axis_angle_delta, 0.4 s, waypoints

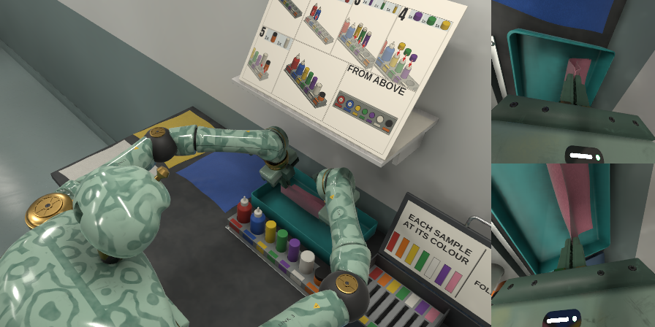R 721 -110 76, 35 1 -94, 94 0 35, 2. L 723 103 77, 36 1 -93, 93 0 36, 2. Base. Camera 8 -490 962, 51 55 -66, 73 -68 0

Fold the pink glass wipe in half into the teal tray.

right position: -1.9 0.0 -2.3; rotation: -0.03 1.00 0.00 5.9; gripper: 0.0
left position: -1.9 0.0 -2.3; rotation: 0.00 1.00 0.00 6.2; gripper: 0.0
base: 0.0 0.0 0.0
